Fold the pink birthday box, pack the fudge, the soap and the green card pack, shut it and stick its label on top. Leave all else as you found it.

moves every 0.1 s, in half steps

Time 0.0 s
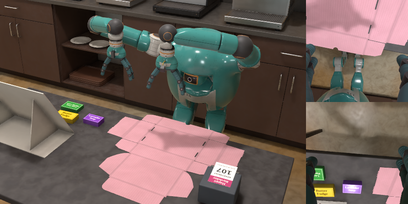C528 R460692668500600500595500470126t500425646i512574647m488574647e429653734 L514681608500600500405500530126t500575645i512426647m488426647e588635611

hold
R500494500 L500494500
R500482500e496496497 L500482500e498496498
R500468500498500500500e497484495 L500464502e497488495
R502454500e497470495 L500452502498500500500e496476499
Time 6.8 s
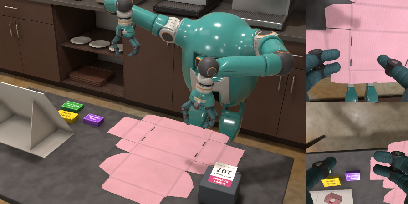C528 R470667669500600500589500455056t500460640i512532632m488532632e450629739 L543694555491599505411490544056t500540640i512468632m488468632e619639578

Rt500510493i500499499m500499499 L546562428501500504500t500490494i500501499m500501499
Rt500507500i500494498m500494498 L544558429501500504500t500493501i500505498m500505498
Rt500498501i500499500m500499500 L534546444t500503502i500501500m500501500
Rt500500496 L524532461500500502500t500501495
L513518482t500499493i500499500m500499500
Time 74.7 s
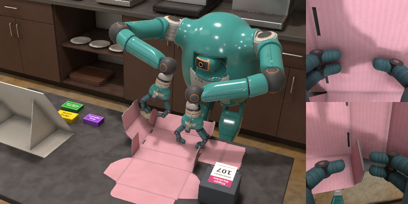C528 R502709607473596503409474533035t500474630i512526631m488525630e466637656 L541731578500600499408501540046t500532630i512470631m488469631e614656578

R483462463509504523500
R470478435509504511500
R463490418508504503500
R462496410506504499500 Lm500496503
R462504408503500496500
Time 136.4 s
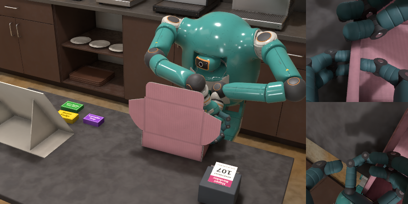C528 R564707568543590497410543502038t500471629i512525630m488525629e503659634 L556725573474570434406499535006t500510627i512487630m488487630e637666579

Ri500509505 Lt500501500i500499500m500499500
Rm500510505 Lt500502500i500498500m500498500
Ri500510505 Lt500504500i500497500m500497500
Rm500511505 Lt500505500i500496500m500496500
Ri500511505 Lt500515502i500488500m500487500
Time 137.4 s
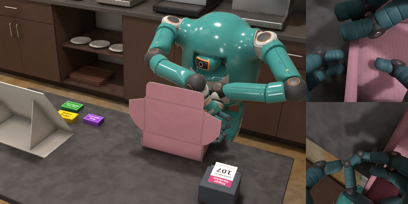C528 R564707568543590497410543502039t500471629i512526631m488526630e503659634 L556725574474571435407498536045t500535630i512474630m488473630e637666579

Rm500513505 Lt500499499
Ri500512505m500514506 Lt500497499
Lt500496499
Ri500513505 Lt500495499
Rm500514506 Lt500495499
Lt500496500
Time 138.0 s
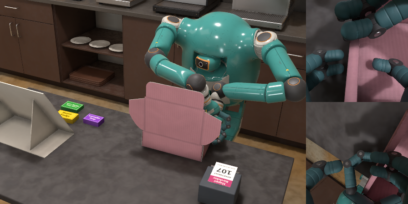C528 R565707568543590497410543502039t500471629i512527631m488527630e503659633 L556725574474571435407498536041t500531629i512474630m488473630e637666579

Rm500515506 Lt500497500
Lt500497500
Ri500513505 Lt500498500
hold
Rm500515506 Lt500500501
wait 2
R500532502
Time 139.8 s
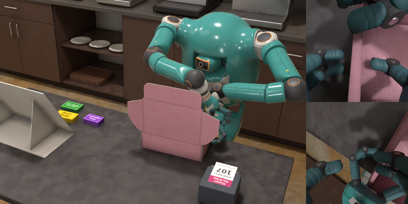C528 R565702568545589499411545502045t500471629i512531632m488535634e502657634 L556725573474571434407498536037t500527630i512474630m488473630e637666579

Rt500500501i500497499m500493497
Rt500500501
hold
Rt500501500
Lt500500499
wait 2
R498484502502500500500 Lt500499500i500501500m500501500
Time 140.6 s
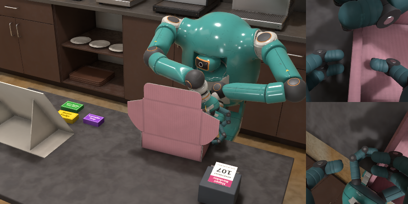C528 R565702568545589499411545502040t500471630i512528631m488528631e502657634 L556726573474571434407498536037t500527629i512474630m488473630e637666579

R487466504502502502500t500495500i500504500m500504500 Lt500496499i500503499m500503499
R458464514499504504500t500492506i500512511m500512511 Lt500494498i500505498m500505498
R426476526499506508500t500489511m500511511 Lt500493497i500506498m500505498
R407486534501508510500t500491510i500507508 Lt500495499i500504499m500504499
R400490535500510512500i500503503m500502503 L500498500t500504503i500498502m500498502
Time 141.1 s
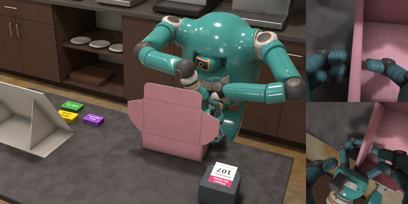C528 R550695573540592496409540506063t500460640i512540641m488540641e489653638 L556726573474571434407498536024t500520627i512479629m488479628e637666579

R398490535498510512500m500501501 L502486500t500507503i500496502
R400488537498510512500t500498500m500501501 L502468500500502500500t500507503
R403492545500512514500t500494503i500506504m500507504 L502452502504502499500t500502500
R408494552498514518500t500494503i500506504 L504442503508502499500t500502499i500497500m500497500
R411494559495518520500 L506432501521502497500t500509502i500490503m500490503
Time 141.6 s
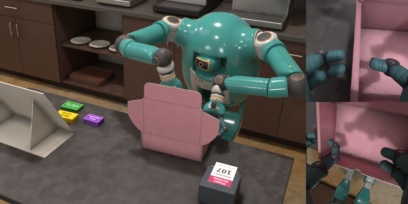C528 R523692584526596490405528516077t500453644i512546645m488547646e469649652 L556716574473573437407497537035t500527629i512475630m488475631e639660578

R415496563495520520500t500498501 L516430502533502494500t500509503e536428501
R414496565495522520500 L540440505536502491500e553428509
R417498563495522520500 L567454509534502486500i500497501m500497501
R428496555496518518500 L583462513532502484500
R444500543498514514500 L587468514532500484500
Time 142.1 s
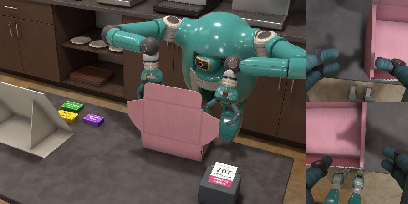C528 R500691601506598482406512533080t500451645i512548646m488548646e453644671 L570701576480590462407495537053t500536632i512466634m488466634e655643582

R468498524499508508500 L575472510528500488500
L557480508522502489500
L532490504
hold
hold
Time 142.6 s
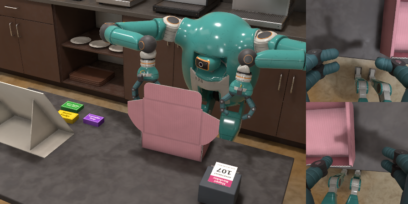C528 R496691604502598481407509536080t500451645i512548646m488548646e452643675 L582696578487596477407496537053t500536632i512466634m488466634e665638587

hold
hold
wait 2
R500498500 L502502498
hold
hold
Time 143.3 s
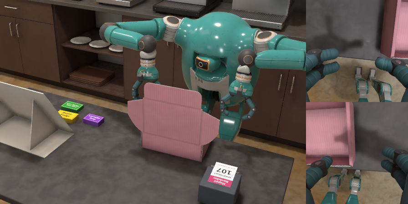C528 R496691604502598481407509536080t500451645i512548646m488548646e452643674 L583697578487596477407497537053t500536632i512466634m488466634e665638587

hold
Rt500499501i500501501m500501501
Rt500492502i500508502m500508502
Rt500483502i500512502m500512502
Rt500480500i500521500m500520500
Rt500485499i500514499m500514499
Rt500492499i500512498m500512498
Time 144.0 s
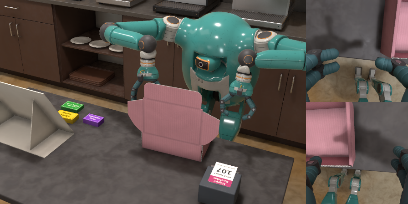C528 R496691604502598481407509536121t500430647i512568648m488567648e452643674 L583697578487596477407497537053t500536632i512466634m488466634e665638587

Rt500494499
Rt500497499
hold
R492502501500504500500t500508500i500491500m500491500
R477502505500512500500t500512500i500488500m500488500
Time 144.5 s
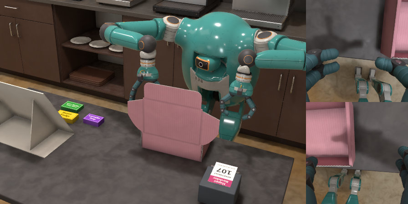C528 R496691604502598481408509537126t500427646i512571647m488571647e452643675 L583697578487596477407496537053t500536632i512466634m488466634e665638587

R456504510502522498500t500511500i500489500m500489500
R435506517505532497500t500508499i500489499m500489499
R420508521505540497500t500506500i500489500m500489500
R410508524505546497500t500506500i500489500m500488500
R404508525505548497500t500506500i500495500m500495500e486488544
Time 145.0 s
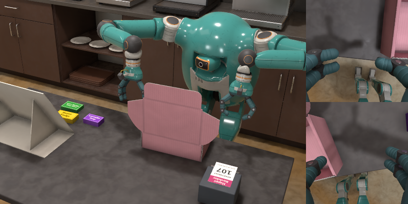C528 R478693609499599484424510565093t500442646i512552647m488551647e447643685 L583697578487596477407496537053t500536632i512466634m488466634e665638587

R402508525506548497500t500507500i500495500m500495500
R404508523506548497500t500508500
R404510523505548497500t500500499i500497500m500496500
R402510525504550499500t500508500i500490500m500490500
R402508525506550499500t500503500i500499500m500499500
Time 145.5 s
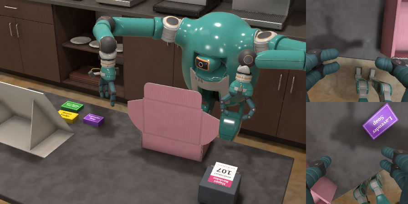C528 R451695616497599490462508592078t500450646i512545647m488544647e445642695 L583697578487596477407496537053t500536632i512466634m488466634e665638587

R402508523506548497500t500507500i500496500m500496500
R402510523505548497500t500500499i500504500m500504500 L500500500
R402510523504548499500t500499500m500504500
R402508525506548499500t500498500
R404508523506546497500
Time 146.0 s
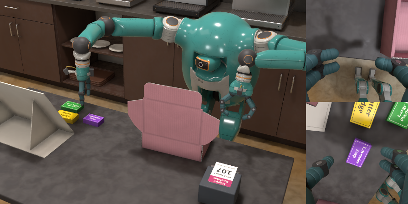C528 R424697622498600497507503600076t500453646i512546647m488546647e444643696 L583697578487596477407496537053t500536632i512466634m488466634e665638587

R410508520504544499500
R427506516504536499500
R446504513502526500500
R469502508502516500500
R488500502
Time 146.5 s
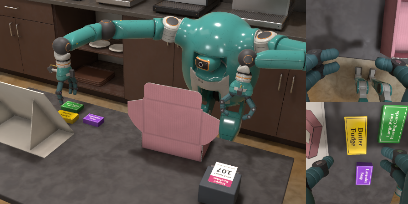C528 R407699626500600500536500593077t500453646i512546647m488546647e446645689 L583697578487596477407497537053t500536632i512466634m488466634e665638587

hold
hold
R498524498500500502500
R494552497500502502500
R495574495498504500500
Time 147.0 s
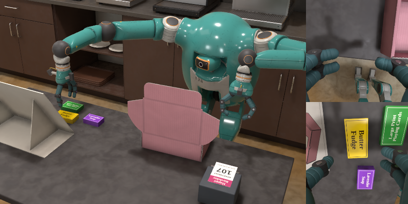C528 R406704626500600501537500593077t500453646i512546647m488546647e446647688 L583697578487596477407496537053t500536632i512466634m488466634e665638587

R493584495498504500500
R494578497
R498564498t500502500i500498500m500497500
R500546500t500504500
R502534500t500502500i500498500m500498500
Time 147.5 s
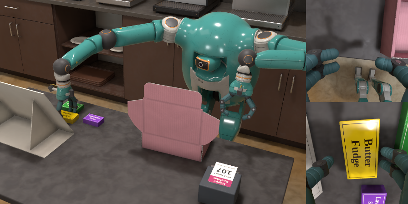C528 R405723625500600500539500592074t500454646i512545647m488545647e447656686 L583697578487596477407496537053t500536632i512466634m488466634e665638587

R500518500t500504500i500497500m500497500
Rt500499500i500499500m500499500
Rt500499500
Rt500504500i500496500m500496500
Ri500495500m500495500
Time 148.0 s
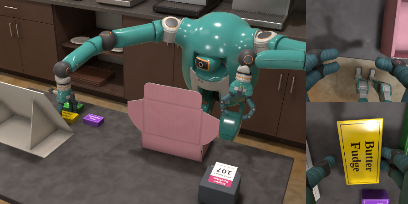C528 R405725625500600500539500592068t500457646i512542647m488542647e447657686 L583697578487596477407497537053t500536632i512466634m488466634e665638587

Rt500505500i500495500m500495500
Rt500505500i500495500m500501500
Rt500505500i500495500
Rt500505500i500495500
Rt500505500i500495500
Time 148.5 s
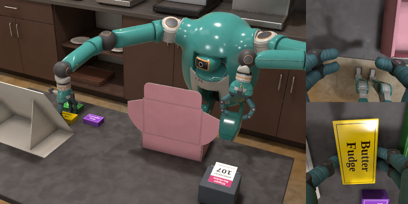C528 R405725625500600500539500592057t500465646i512536647m488541647e447657686 L583697578487596477407497537053t500536632i512466634m488466634e665638587

Rt500505500i500495500
Rt500502500i500499500m500499500
Rt500505499i500496499m500496500
Rt500508498i500492498m500493499
Rt500510498i500491498m500492499
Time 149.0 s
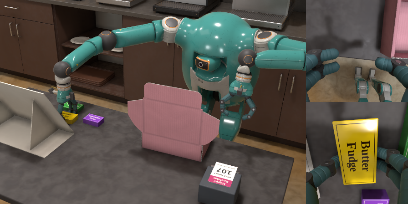C528 R405725625500600500539500592051t500468645i512535647m488537646e447657686 L583697578487596477407497537053t500536632i512466634m488466634e665638587

Rt500510498i500489498m500493499
Rt500510498
Rt500510498i500488499m500495500
hold
Ri500489498
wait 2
R500482500
R500462500
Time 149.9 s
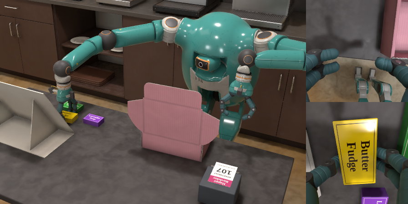C528 R405724625500600500539500592050t500468645i512534647m488535646e447657686 L583697578487596477407497537053t500536632i512466634m488466634e665638587

R500440500
R500432500
R500438498
R502450498
R513464496500496500500
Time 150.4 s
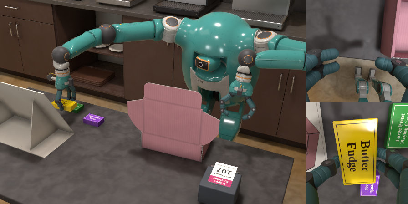C528 R405707625500600500538501592050t500468645i512534647m488535646e446650687 L583697578487596477407497537053t500536632i512466634m488466634e665638587

R525470491500490500500e497478506
R549468484500480500500
R570466475500472500500
R587474469500466498500
R593482466500462498500
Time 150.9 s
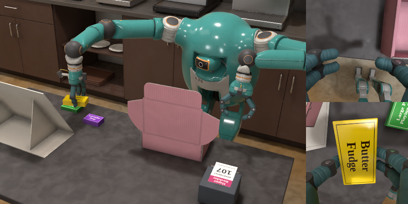C528 R423700619500600500515501599050t500468645i512534647m488535646e445645690 L583697578487596477407497537053t500536632i512466634m488466634e665638587

R599490467500460500500
R604494466500460500500
R604496466500460498500
R602498465500458498500
R602498465500458498500
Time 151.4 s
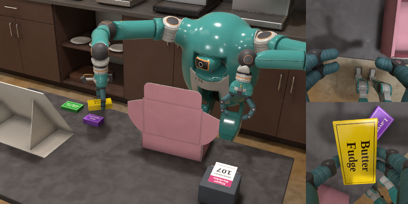C528 R450699610499600499476500597050t500468645i512534647m488535646e447645685 L583697578487596477407497537053t500536632i512466634m488466634e665638587

R602496465500460498500
R602496465500460500500e521496450
R602496465500460500500
R604496466500460498500
R604498466500458498500
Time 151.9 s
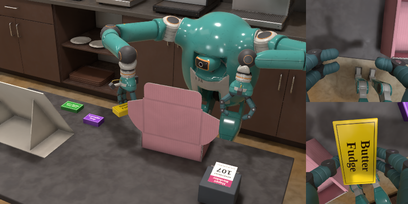C528 R479698600500600500442500581050t500468645i512534647m488535646e453645672 L583697578487596477407497537053t500536632i512466634m488466634e665638587

R602496465500458500500
R602496465500460500500
R604498466500460500500
R602498465500460500500
R595498469500462498500
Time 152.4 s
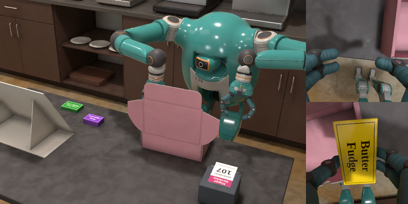C528 R506697591500600500415500553050t500468645i512534647m488535646e465646655 L583697578487596477407497537053t500536632i512466634m488466634e665638587

R587496471498464498500
R568498477498472500500
R547498484500482500500
R523498493500492500500
hold
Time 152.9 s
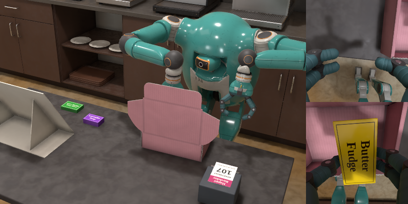C528 R520697587500600500407500536050t500468645i512534647m488535646e476646646 L583697578487596477407497537053t500536632i512466634m488466634e665638587

hold
hold
R498530498496510501500
R496562497494518503500
R496580497494514503500
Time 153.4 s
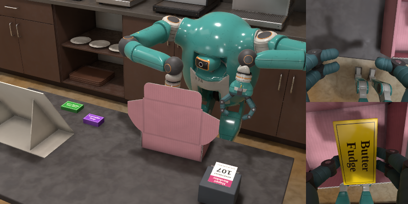C528 R519706586499600497410500544050t500468645i512534647m488535646e475650647 L583697578487596477407497537053t500536632i512466634m488466634e665638587

R498580498496508501500
R500576500
R500566502
R500548502
R500530500t500508499i500492499
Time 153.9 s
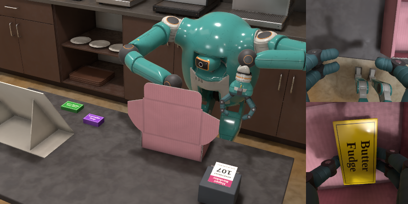C528 R519723586498600496411500546050t500468645i512534647m488535646e475659647 L583697578487596477407497537053t500536632i512466634m488466634e665638587

R500514500t500503500i500497500m500499500
Rt500499500i500501500m500501500
Rt500498500i500502500m500502500
Rt500497500i500503500m500503500
Rt500496500i500504500m500505500
Rt500491500i500507500m500507500
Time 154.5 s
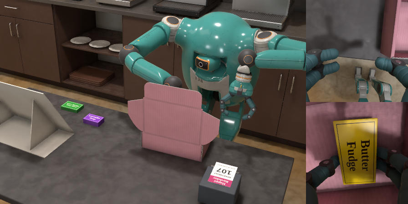C528 R519724586498600496411500546057t500464646i512538647m488538647e475660647 L583697578487596477407497537053t500536632i512466634m488466634e665638587

Rt500493500i500504500m500504500
hold
hold
hold
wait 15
R500480500
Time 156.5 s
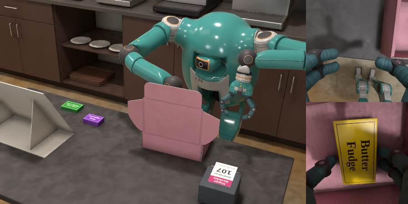C528 R519724586498600496411500546068t500457646i512541647m488542647e475660647 L583697578487596477407497537053t500536632i512466634m488466634e665638587

R500458500
R500438500
R500426500
R500422498
R498430500500502500500t500497499i500504499m500503500
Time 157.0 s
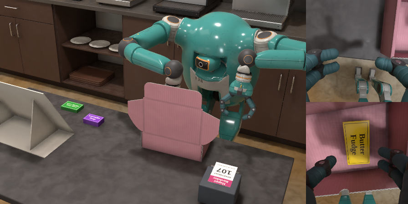C528 R519708586498600495411500546068t500457646i512541647m488542647e474652647 L583697578487596477407497537053t500536632i512466634m488466634e665638587

R485456506500508500500
R468484514500518500500t500497500
R444498525500530498500i500501500
R423498532500542498500e449492546
R410496538502548498500e444488557
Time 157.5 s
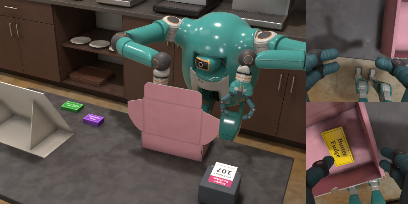C528 R505701592498600496426501568075t500454646i512545646m488545647e466648654 L583697578487596477407496537053t500536632i512466634m488466634e665638587

R406496540502552498500
R402496539500552498500
R402498541500552498500
R402498541502552498500
R402498541502554498500
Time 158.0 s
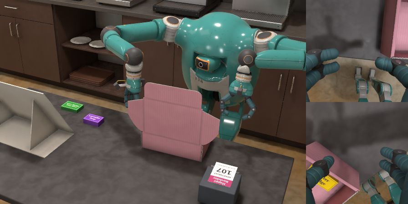C528 R478700603499600498468501595075t500454646i512545646m488545647e453647671 L583697578487596477407496537053t500536632i512466634m488466634e665638587

R402496539502554500500
R402496539502552500500
R400496539500552498500
R400496539500552498500
R404496537500550500500
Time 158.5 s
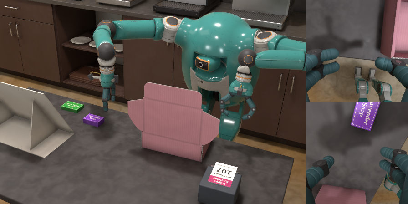C528 R451699614500600499517501599075t500454646i512545646m488545647e446645687 L583697578487596477407496537053t500536632i512466634m488466634e665638587

R415498535502546500500
R434498527502534500500
R457500518500522500500
R479500509500512500500
hold
